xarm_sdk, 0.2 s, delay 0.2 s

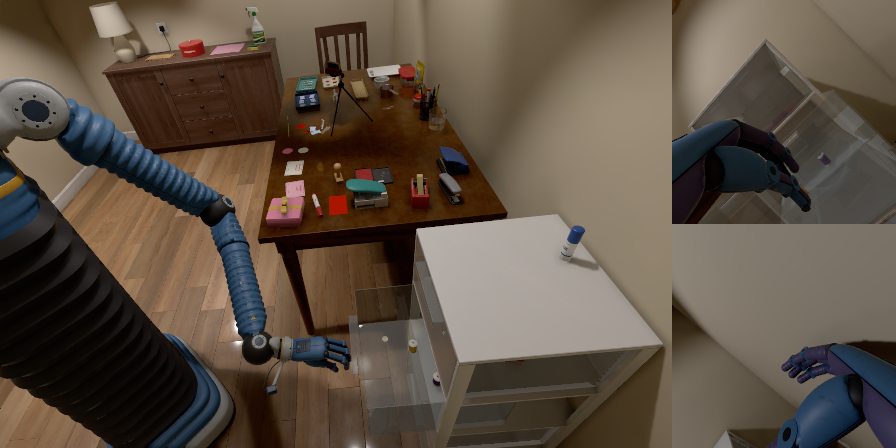R 812 -18 805, 28 95 -14, 94 -30 -15, 116, tips 15 -27 139, 23 111 142, 6 111 142, -11 111 137. L 679 454 162, 41 41 -82, -58 -58 -58, 24, tips 15 -22 144, 23 -61 142, 6 -60 142, -11 -62 137. Camera 1048 181 1103, -55 50 -67, 73 67 -10
right.set_servo_cartesian([812.0, -17.9, 804.9, -132.4, -78.5, 25.2])
right.set_gripper_position(850)
right.move_thumb(15.0, -27.0, 138.7)
right.move_index(23.0, 110.7, 142.2)
right.move_middle(6.1, 111.0, 142.1)
right.move_ring(-10.5, 111.5, 137.5)
left.set_servo_cartesian([679.4, 454.0, 162.3, -144.6, 0.1, -45.1])
left.set_gripper_position(174)
left.move_thumb(14.5, -21.7, 144.4)
left.move_index(23.1, -61.4, 142.3)
left.move_middle(6.3, -59.5, 141.6)
left.move_ring(-10.9, -62.1, 137.3)

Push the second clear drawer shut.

right.set_servo_cartesian([812.4, -18.0, 804.6, -132.3, -78.5, 25.1])
left.set_servo_cartesian([739.5, 514.3, 162.0, -143.5, 0.0, -45.0])
left.set_gripper_position(187)
left.move_thumb(14.6, -21.7, 144.4)
left.move_index(23.2, -61.4, 142.1)
left.move_middle(6.4, -62.1, 142.3)
